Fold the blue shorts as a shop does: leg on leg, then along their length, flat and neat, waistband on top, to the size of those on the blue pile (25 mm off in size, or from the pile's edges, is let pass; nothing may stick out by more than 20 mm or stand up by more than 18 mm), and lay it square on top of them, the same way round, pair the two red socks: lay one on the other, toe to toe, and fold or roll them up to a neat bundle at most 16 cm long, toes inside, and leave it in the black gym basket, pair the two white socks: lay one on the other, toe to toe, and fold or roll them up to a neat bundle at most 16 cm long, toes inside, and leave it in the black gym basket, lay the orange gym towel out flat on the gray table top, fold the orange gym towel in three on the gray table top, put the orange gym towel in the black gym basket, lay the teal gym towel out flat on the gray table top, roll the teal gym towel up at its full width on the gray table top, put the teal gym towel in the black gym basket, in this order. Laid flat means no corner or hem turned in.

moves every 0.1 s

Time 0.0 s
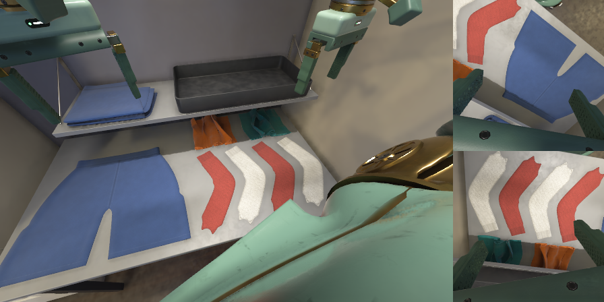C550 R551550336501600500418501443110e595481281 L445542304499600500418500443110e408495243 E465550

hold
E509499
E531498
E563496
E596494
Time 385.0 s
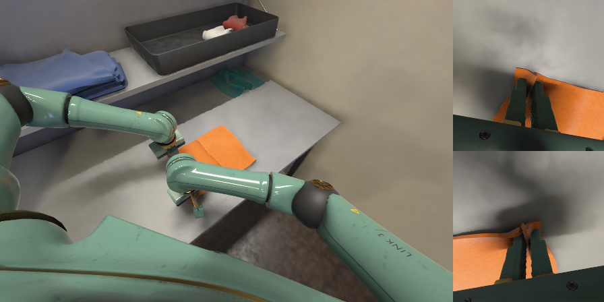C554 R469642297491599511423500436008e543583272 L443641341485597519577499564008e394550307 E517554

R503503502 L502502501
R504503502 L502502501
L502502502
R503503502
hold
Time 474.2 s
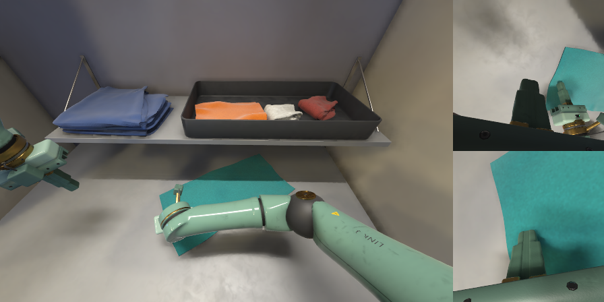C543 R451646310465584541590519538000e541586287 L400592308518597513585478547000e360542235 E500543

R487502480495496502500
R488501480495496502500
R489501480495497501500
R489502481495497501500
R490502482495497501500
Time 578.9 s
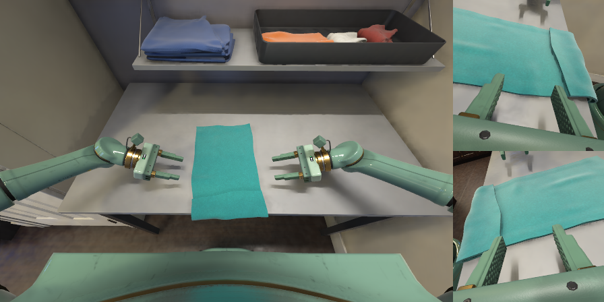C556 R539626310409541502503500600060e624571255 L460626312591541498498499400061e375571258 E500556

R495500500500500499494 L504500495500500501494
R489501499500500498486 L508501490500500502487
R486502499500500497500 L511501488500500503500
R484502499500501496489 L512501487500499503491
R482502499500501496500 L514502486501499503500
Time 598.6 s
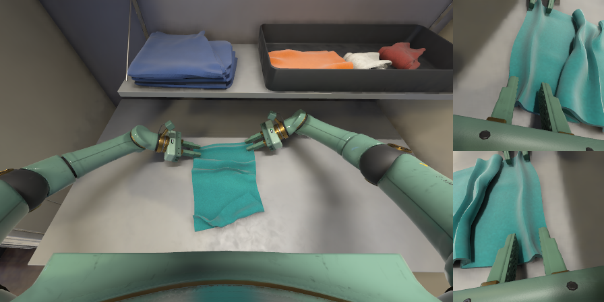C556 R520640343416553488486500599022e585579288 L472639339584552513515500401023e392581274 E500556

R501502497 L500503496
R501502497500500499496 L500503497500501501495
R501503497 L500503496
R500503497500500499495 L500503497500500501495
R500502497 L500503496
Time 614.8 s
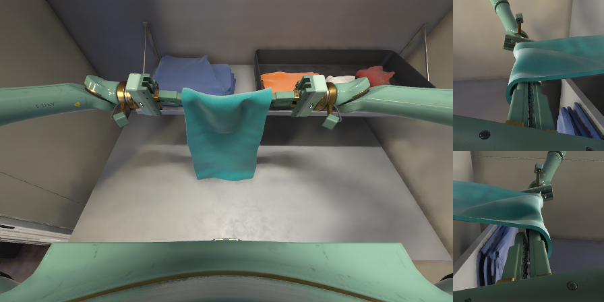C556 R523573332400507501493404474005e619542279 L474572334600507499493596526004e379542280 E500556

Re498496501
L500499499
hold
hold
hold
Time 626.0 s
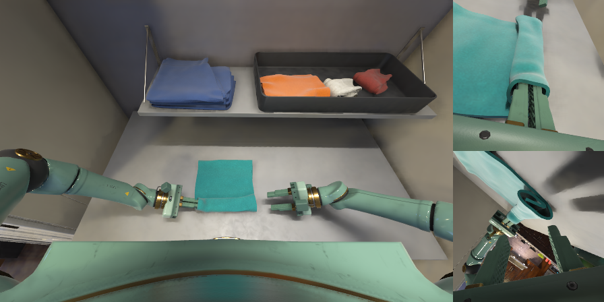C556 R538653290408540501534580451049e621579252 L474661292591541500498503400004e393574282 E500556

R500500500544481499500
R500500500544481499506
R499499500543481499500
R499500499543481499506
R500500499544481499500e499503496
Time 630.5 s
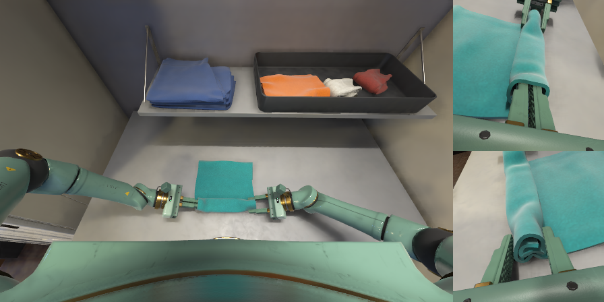C556 R521667290411545501501500600036e607596248 L474662292591541500498503400004e393574282 E500556

R500500498
R500500498
hold
hold
R500499499499500499493
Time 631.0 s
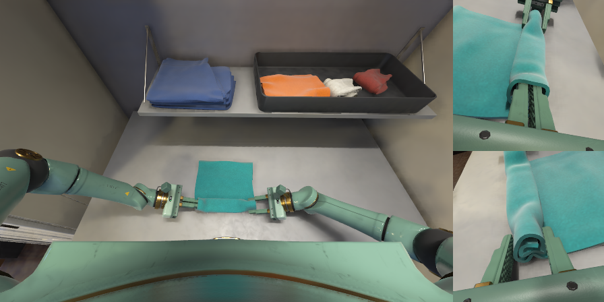C556 R521667289411545501501500600032e607596248 L474662292591541500498503400004e393574282 E500556

R500499498499500499490
R500500497500500500492
R500500497500500500490
R500499498
R500500498500500500494
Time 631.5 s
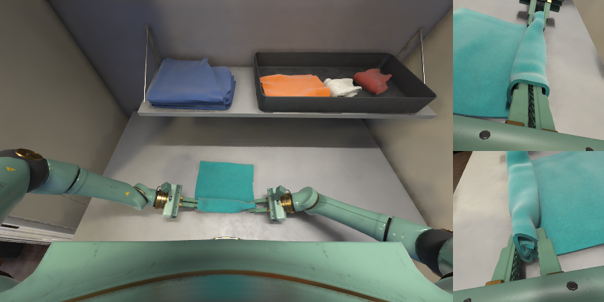C556 R521666288411546501501501600019e608595247 L474662292591541500498503400004e393574282 E500556

R500500498
hold
hold
R501500500500499500490
R501500500500499500490
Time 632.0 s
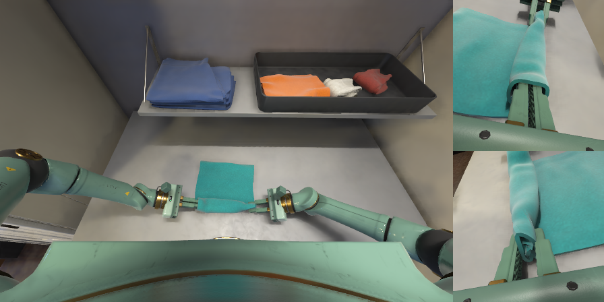C556 R521666288411546500501501600016e608595247 L474662292591541500498503400004e393574282 E500556

R500500500500500500492
R500500500500500500492
R500500499500500500492
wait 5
L500499500500500500510
L500499500500500500506
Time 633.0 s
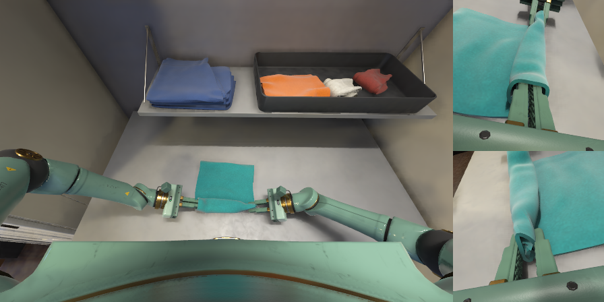C556 R521666288411545501501501600015e608595247 L474661292591541500498503400011e393574282 E500556

hold
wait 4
L500500499
L498501499
L495500500501501500500
L491499500502501500500
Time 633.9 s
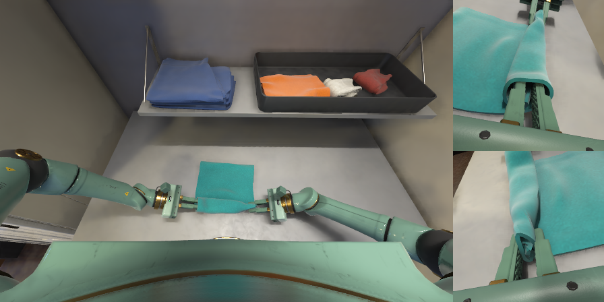C556 R521666288411545501501501600015e608595247 L473662292591541499497504400010e393574282 E500556

L488500500502501500500
L487499500503501500500
L487498500504501500500
L487496500504502500500
L486494500505503500500
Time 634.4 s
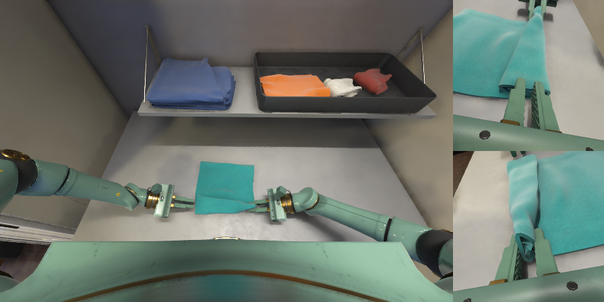C556 R521666288411545501501501600015e608595247 L466661292591541500495510401010e390572280 E500556

L486491500508503500500
L486488499510504500500
L488485500513506500500
L491484500515507500500
L495488500512506500500
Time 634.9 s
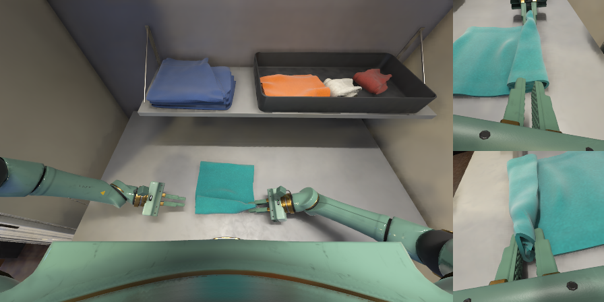C556 R521666288411545501501501600015e608595247 L459654292591541500486531406010e382565277 E500556

L498494500506503499500
L500498500
hold
hold
L500500500518508500500
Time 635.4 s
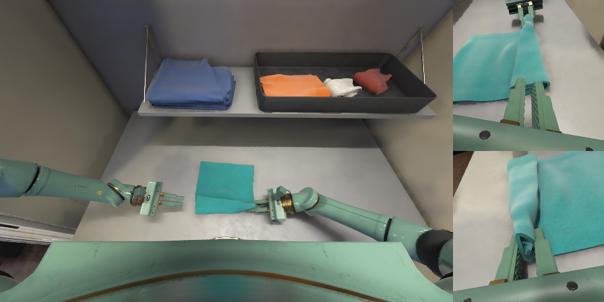C556 R521666288411546501501501600015e608595247 L458652292591541500482540410010e382565276 E500556

L500500500537517500500
L500500499544519500500
L500500499544519500500e492508484
L500499500544519500500
L499499500543519500500
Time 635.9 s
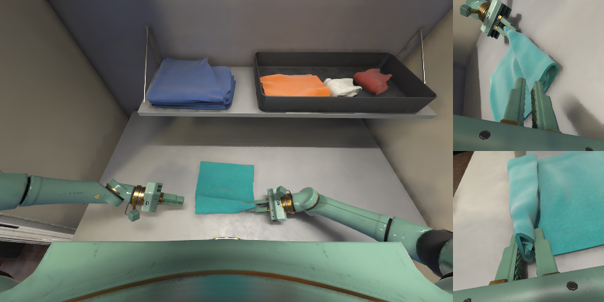C556 R521666288411546501501501600015e608595247 L458652292591541500460589479010e378568269 E500556

L500500500543519500500
L500500500544519500504
L500500500544519500500
L500500499543519500504
L500500500543519500500
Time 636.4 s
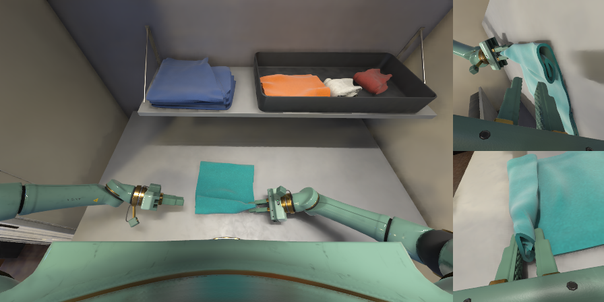C556 R521666288411546501501501600015e608595247 L458652292591541500469569565018e376572263 E500556

L500499500544519500507
L500499499544519500500
L500500499543519500507
L500500500543519500500
L500500500544519500507
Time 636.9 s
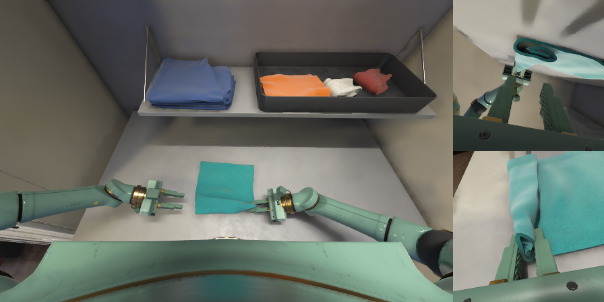C556 R521666288411546501501501600015e608595247 L458652292591541500502495600039e375575258 E500556

L500500500544519500500
L500499500543519500506
L500499499543519500500
L500500499543519500507
L500500500543519500500
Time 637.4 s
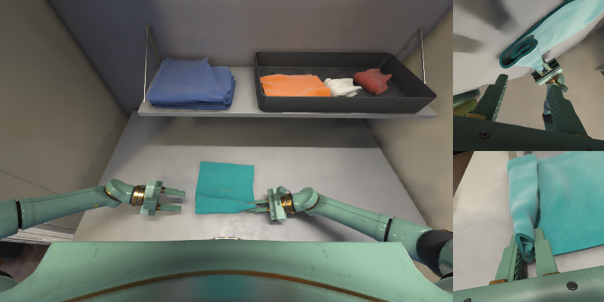C556 R521666288411546501501501600015e608595247 L458652292591541500534425557052e375578253 E500556

L500500500543519499507
L500500500544519499500
L500500500544519500507e501503496
L501499499543519500500
R500501500 L501499499544520500506
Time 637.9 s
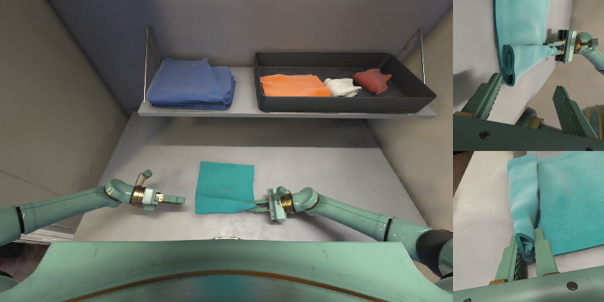C556 R521666288411545501501501600015e608595247 L458652292591541500538413469072e376580250 E500556

L500500500544519500500
L500500500544519499507
L500500500544520499500
L500500500544519500507
L500499500543519500500
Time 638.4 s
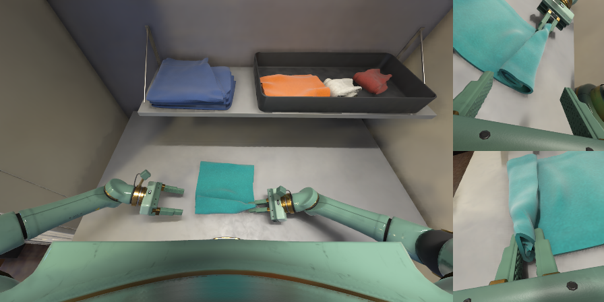C556 R521666288411545500501501600015e608595247 L458653292591541500513470405086e377583246 E500556

L500499499540518500500
L500500500525511500500
hold
hold
L500500500500500500500
hold
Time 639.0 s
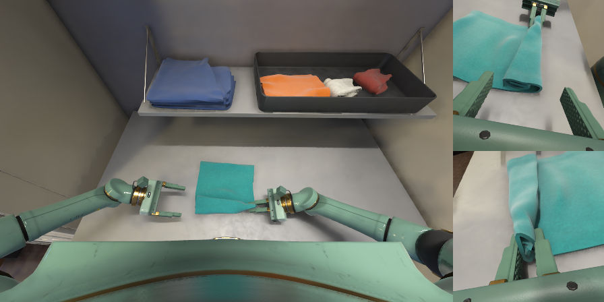C556 R521666288411545501501501600015e608595247 L458653292591541500499501400086e377584245 E500556

hold
L504501500
L507504500
L509506501500500501500
L511507501500500502500
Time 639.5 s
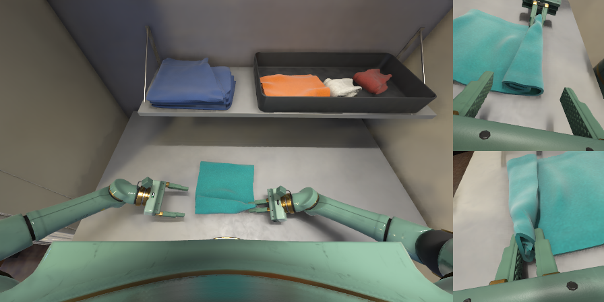C556 R521666288411545501501501600015e608595247 L462655292591542500499500400086e379586246 E500556

L512508501499500502500
L512509501
L513509501500500501500
L514509500500500502500
L514510500
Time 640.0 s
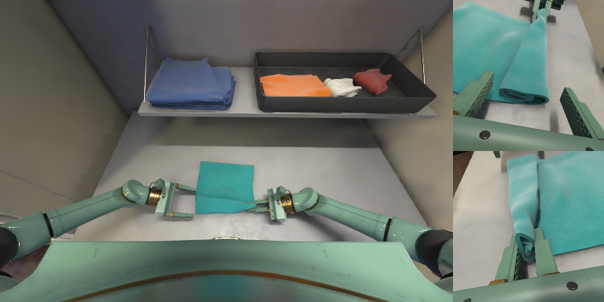C556 R521666288411545501501501600015e608595247 L469660293590544499499499400086e383590248 E500556

L513510500500500501500
L511509500
L510509500500500501500
L507508500
L506506500
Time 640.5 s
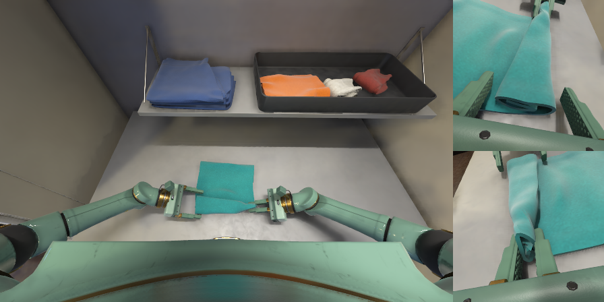C556 R521666288411545501501501600015e608595247 L474665293589545499499499400086e388594250 E500556

L503504500
hold
hold
hold
L499500499501500501493
L499500498501500501486
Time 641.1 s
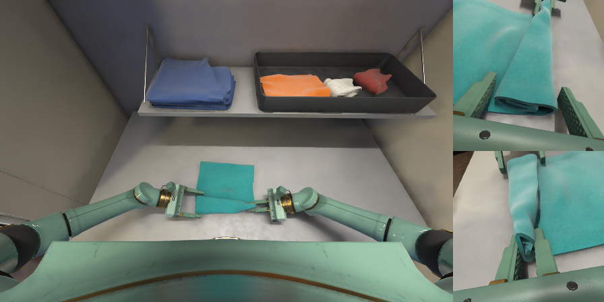C556 R521666288411545501501501600015e608595247 L475666293589546499499500400072e389595250 E500556

hold
L500499498500500500490
L500499498500500500490
L500500498500500500495
L500500497
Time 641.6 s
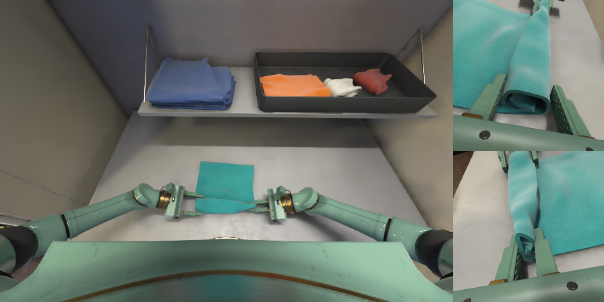C556 R521666288411545501501501600015e608595247 L475665292589546499499500400057e389595249 E500556

L500500497500500500493
L500500498
L500500498500500500493
L500500498
L500500498500500500493
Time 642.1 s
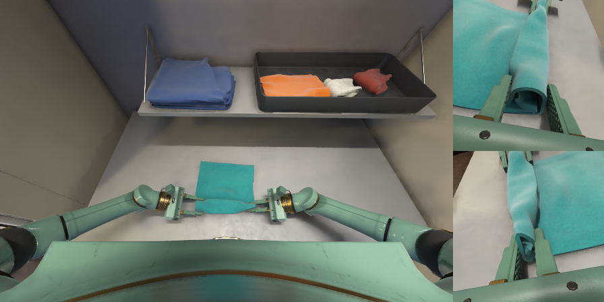C556 R521666288411545501501501600015e608595247 L475666290589546499499500400036e388595249 E500556

L500499497
L500499497500500500492
L500500498
L500500498500500500493
L500500498
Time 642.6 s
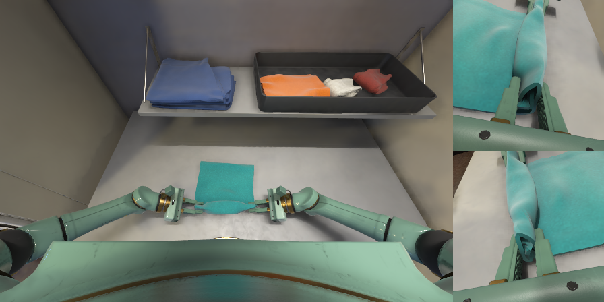C556 R521666288411545501501501600015e608595247 L475665289589546499499500400022e388595248 E500556

L500500498500500500490
L500499498500500500490
L499499498
L500500499
hold
hold
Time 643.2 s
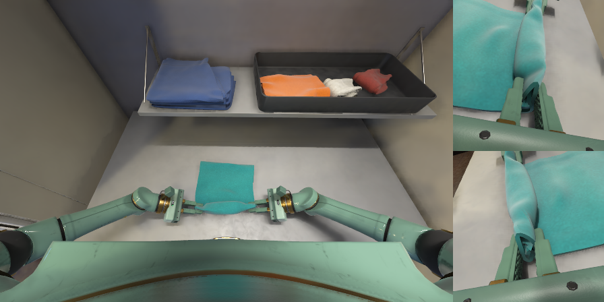C556 R521666288411545501501501600015e608595247 L475665288589546499499500400015e387594247 E500556

L500500500500500500493
L500500500500500500493
L500500500500500500494
L500500500500500500494
L500500500500500500495
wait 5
R500491501500500502500 L500491502500500498500e496496502
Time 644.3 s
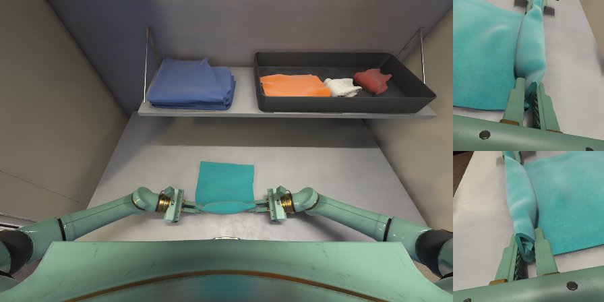C556 R521666288411545501501501600015e608595247 L475665288589545499499500400011e388594247 E500556

R500482503500500505500 L500482504500500495500e494494501
R500479504499500507500 L500478505499499493500e495496499
R500478505498501509500 L499478505497499491500
R500477506495502509500 L500477507493498491500
R500477507491502509500 L500478509491497491500
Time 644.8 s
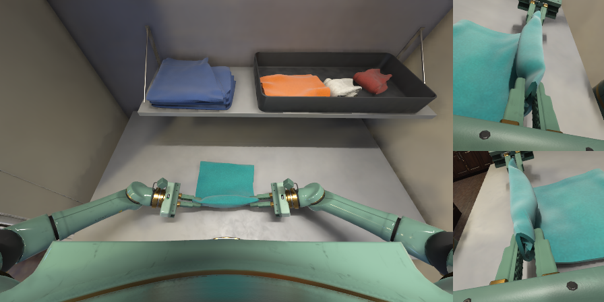C556 R521654290405532500503507600014e610594246 L475653292595532499501493400011e385592247 E500556

R500478507489503510500 L500478509489497490500
R500479508489503511500 L500480509488497490500
R500482508487503509500 L500482509487497492500
R501485508485503507500 L500485508485497493500
R501486507484503505500e502495508 L500487508484497495500
